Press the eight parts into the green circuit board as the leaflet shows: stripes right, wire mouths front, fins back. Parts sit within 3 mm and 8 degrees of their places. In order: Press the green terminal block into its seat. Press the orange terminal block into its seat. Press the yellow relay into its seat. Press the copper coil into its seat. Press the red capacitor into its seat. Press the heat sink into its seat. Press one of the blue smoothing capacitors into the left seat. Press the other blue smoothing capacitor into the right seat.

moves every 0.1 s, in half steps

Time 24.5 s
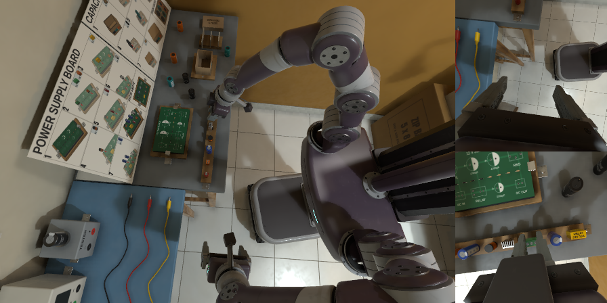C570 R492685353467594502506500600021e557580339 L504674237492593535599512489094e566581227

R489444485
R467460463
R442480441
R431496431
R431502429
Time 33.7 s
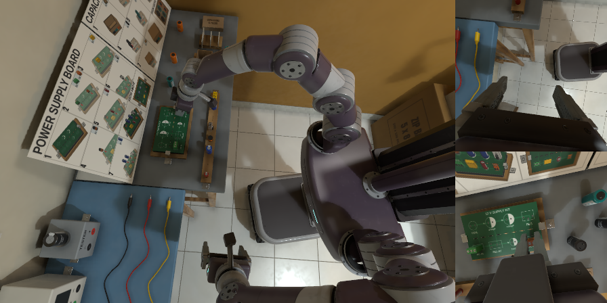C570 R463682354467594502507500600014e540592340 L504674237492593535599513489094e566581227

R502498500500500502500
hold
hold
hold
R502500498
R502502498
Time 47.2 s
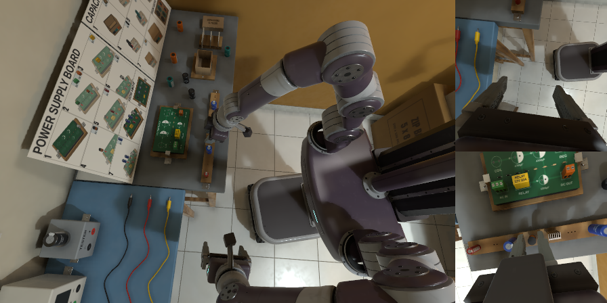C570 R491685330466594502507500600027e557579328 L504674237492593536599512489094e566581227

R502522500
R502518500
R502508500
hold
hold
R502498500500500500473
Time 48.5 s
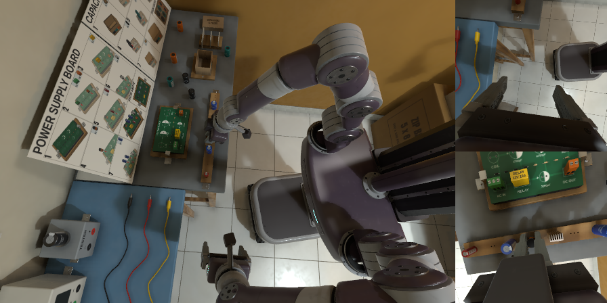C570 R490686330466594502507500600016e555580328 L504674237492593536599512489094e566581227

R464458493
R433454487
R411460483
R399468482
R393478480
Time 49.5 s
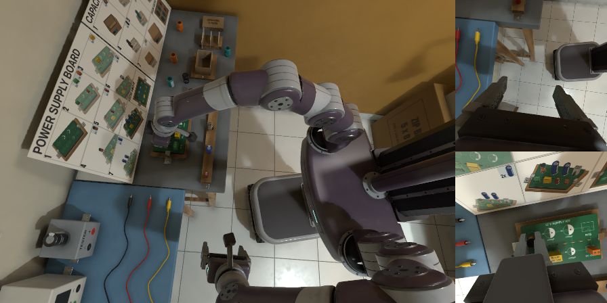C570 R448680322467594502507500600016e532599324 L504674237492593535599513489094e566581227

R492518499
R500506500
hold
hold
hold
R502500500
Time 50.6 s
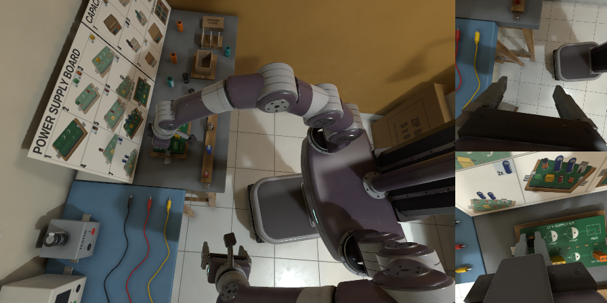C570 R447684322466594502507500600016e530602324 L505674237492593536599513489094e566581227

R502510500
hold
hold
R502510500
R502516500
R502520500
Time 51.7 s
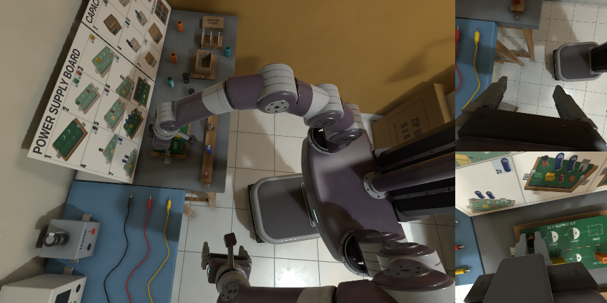C570 R447685322465594502507500600016e530602324 L505674237492593536599512489094e566581227

R502498500
R502492500
hold
hold
R502492500500500500510
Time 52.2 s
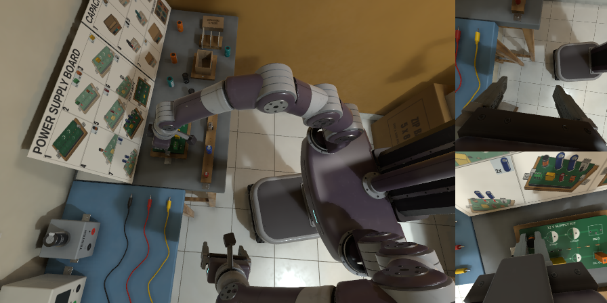C570 R447685322466594502507500600016e530602324 L504674237492593535599512489094e566581227

R502492500500500500507
hold
hold
hold
hold
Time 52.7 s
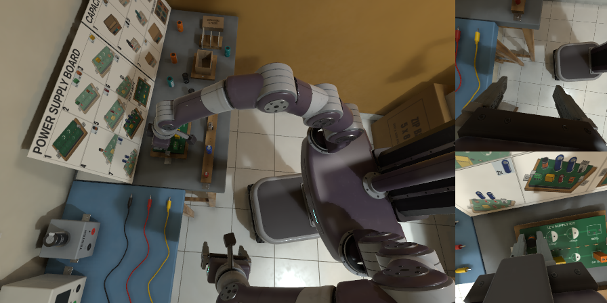C570 R447684322466594502507500600023e530602324 L504674237492593536599512489094e566581227

hold
R502480500
R504462498
R519450487
R540452475
R563470461
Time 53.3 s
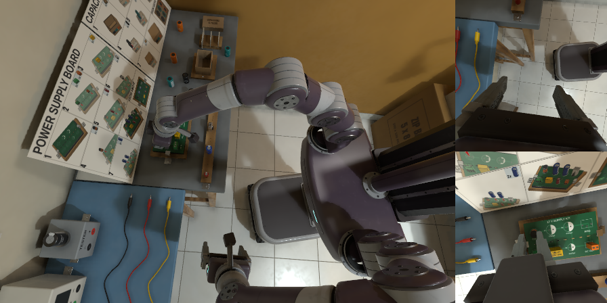C570 R451675319466594502507500600023e535595323 L504674237492593535599512489094e566581227

R580492452
R586504446
R588508445
R590512445
R588516447
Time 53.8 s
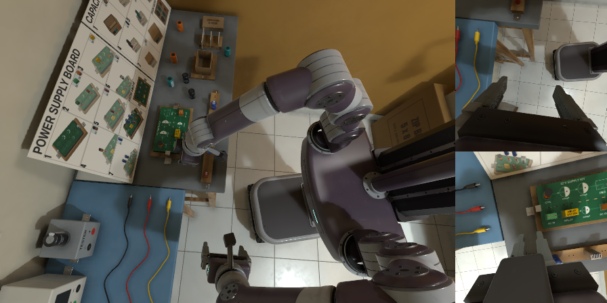C570 R473676305465594503508500600023e550584317 L505674237492593536599512489094e566581227

R580518452
R567520459
R548524472
R529522482
R515512491
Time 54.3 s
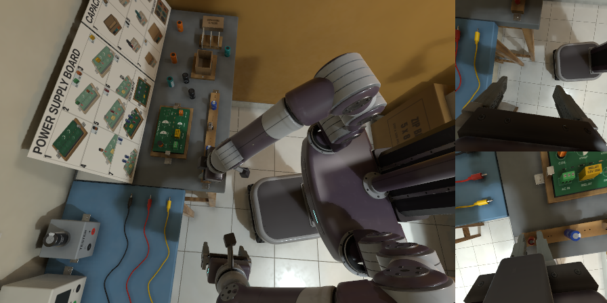C570 R488681295466594503508500600023e556581313 L505674237492593536599512489094e566581227

R506504498500498498500
hold
hold
hold
R502504500
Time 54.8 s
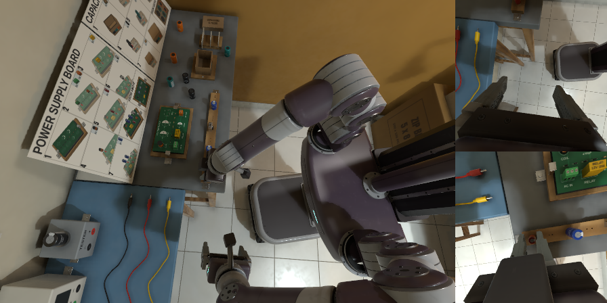C570 R488682295467594502507500600023e556582312 L505674237492593536599512489094e566581227

R504512500498500500500
R504522500
R502528500
R500522500
R502510500
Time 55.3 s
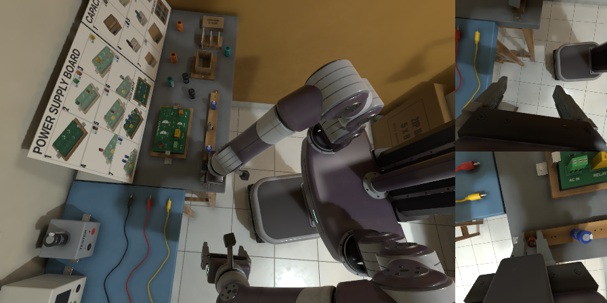C570 R488688295467594502507501600023e553584311 L504674237492593536599512489094e566581227

hold
hold
hold
R500498502500500500476
hold
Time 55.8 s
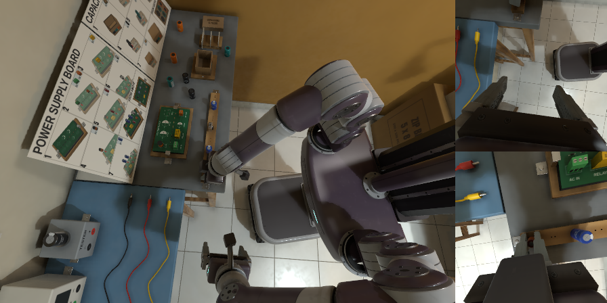C570 R488688295467594502507501600014e553584311 L505674237492593536599512489094e566581227

R502498500
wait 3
R500486504
R497472510
R483462533
R470458558
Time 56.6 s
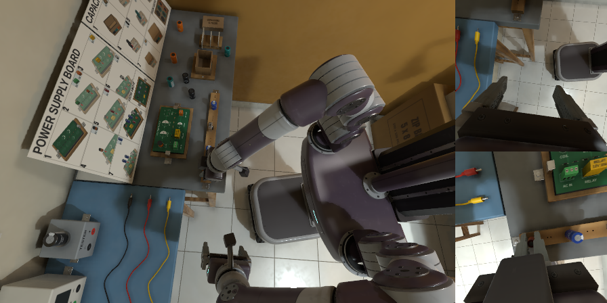C570 R487683298467594501507501600014e554582314 L505674237492593536599513489094e566581227

R458464577
R451470589
R449476592
R449480594
R449488594
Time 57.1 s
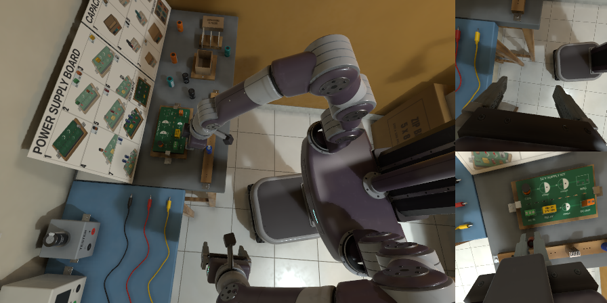C570 R474676321467595501506501600014e550583325 L504674237492593536599513489094e566581227

R449496594
R451510587502502502500
R460522575
R474528548
R488528523
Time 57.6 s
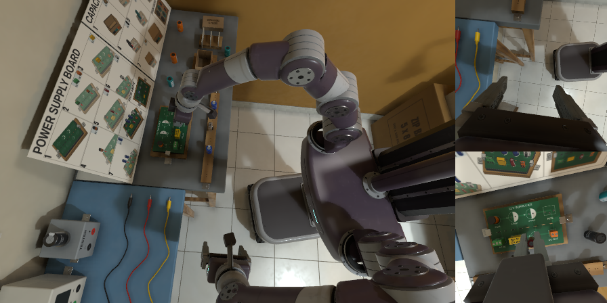C570 R463679342467594501507501600014e541590334 L504674237492593535599513489094e566581227

R497518508
hold
hold
R502498498
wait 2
R502500498
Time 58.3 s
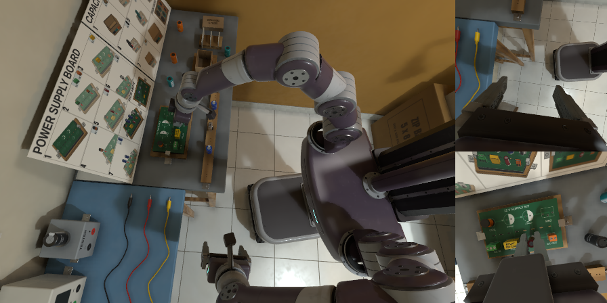C570 R462682343467594502507500600014e540591335 L504674237492593535599512489094e566581227

R502502498
R502506500
R502508500
R502508500
R502512498
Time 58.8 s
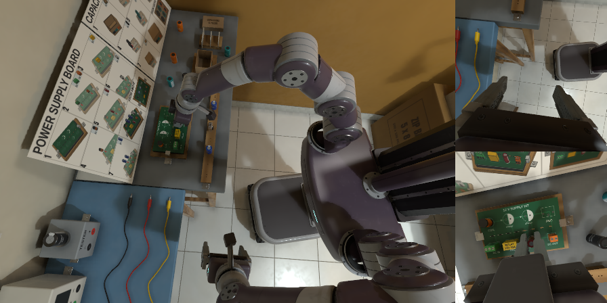C570 R462684343467594502507500600014e539592335 L505674237492593536599513489094e566581227

hold
hold
R502510500
R502516500
R502520500
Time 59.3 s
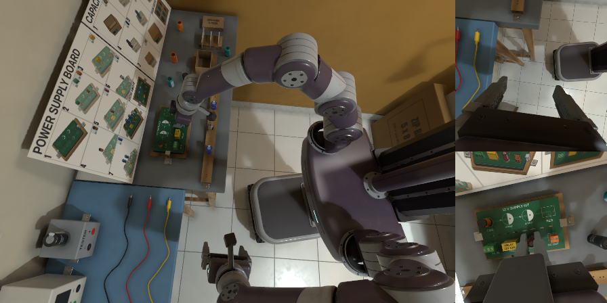C570 R462684343466594502507500600014e539592335 L505674237492593536599513489094e566581227

R502524500
R500524500
R500522500
R500514500
R500506500
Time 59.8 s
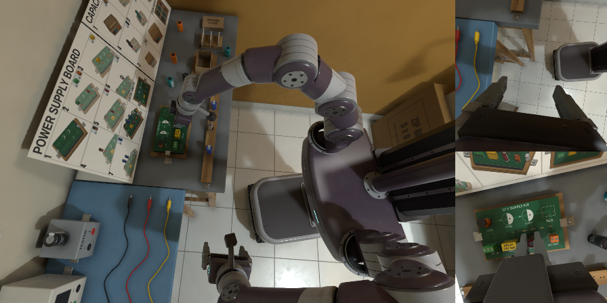C570 R462685343466594502507500600014e539593335 L505674237492593536599513489094e566581227

R500498500
R500494500
hold
hold
hold
hold
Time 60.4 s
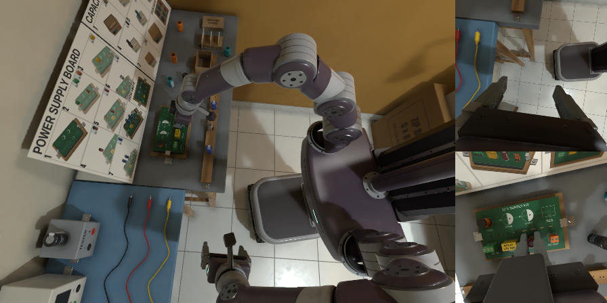C570 R462685343467594502507500600014e539592335 L504674237492593535599513489094e566581227

R500492500500500500510
R500492500500500502507
hold
R504498498500500500500
hold
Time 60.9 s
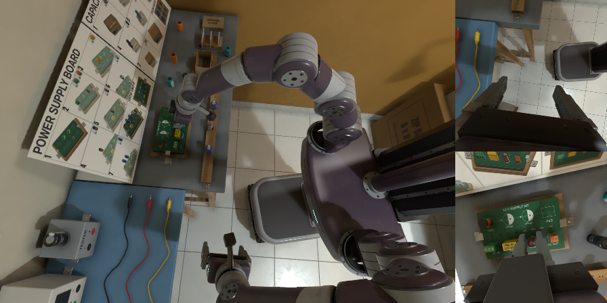C570 R462684343466594502507500600021e539592335 L504674237492593535599512489094e566581227

hold
hold
R502482500
R506464500
R530452498
R560454497
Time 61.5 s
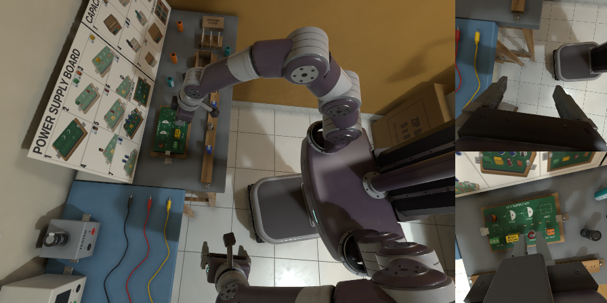C570 R466677343466594502507500600021e543588334 L504674237492593535599512489094e566581227

R585472496
R597496495500500500511
R591514495
R577522496
R554526498
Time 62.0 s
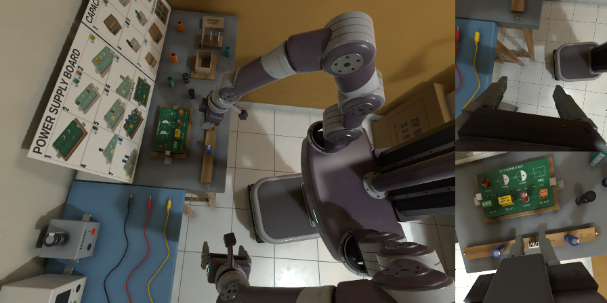C570 R488678341465594502507500600032e559578333 L505674237492593536599512489094e566581227

R532524498
R514514499
R506504500
hold
hold
hold
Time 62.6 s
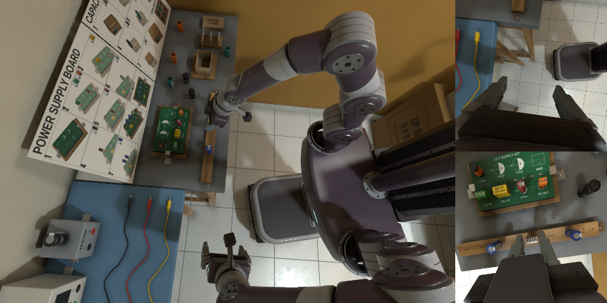C570 R491681341466594502507500600032e560578333 L505674237492593535599512489094e566581227

R500506498
R500514498
R502528500
R504536500
R502526500
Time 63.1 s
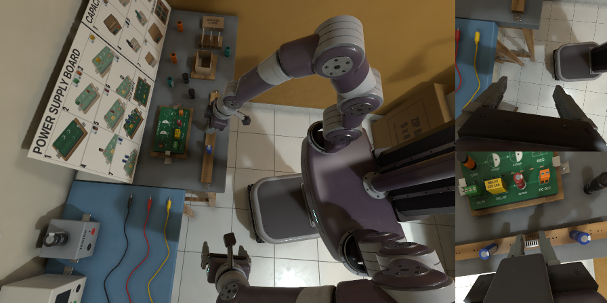C570 R491688341466594502507500600032e556581334 L504674237492593535599512489094e566581227

R502510500
R502502500
hold
hold
R502498500500500500467
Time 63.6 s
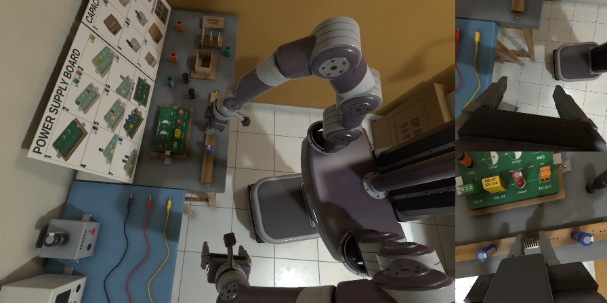C570 R490688341466594502507500600032e555582334 L504674237492593535599512489094e566581227

hold
hold
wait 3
R498484500
R492468501
R467458512
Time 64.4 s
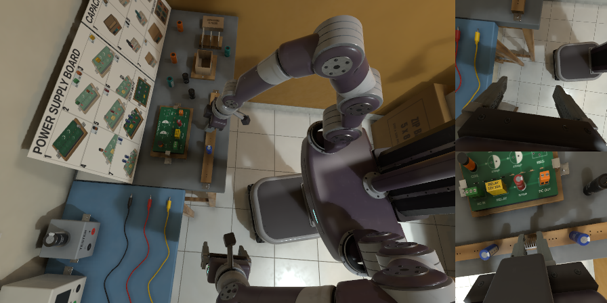C570 R489685341466594502507500600023e556581334 L504674237492593535599512489094e566581227

R438456521
R414460528
R403468531
R397478532
R397488532502500504500
